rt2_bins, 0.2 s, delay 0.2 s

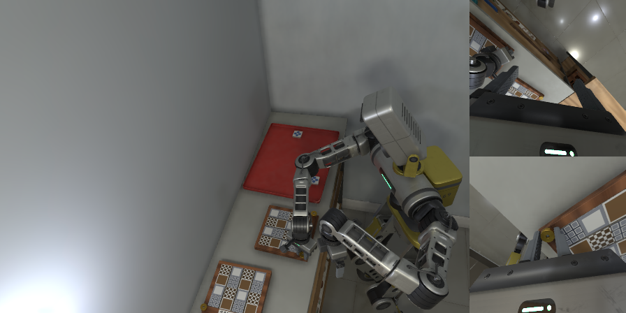R 454 41 43, 0 0 -100, 59 -81 0, 26. L 402 221 298, 0 0 -100, 0 100 0, 110. Base. Camera 649 830 1466, -2 -71 -71, -97 19 -16

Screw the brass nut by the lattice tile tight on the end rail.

0 128 128 128 128 128 110 160 128 128 128 128 128 128 0 128 128 128
